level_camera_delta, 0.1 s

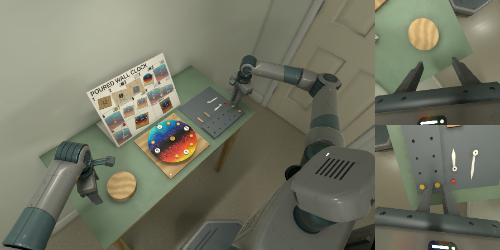R 339 937 845, 0 100 0, -49 0 87, 25. L -259 825 290, 0 100 0, 36 0 -93, 80. Base. Camera 980, 7 81 58, 100 -8 0

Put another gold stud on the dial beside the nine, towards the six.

R500507499 L500500500500500500500 B500500500
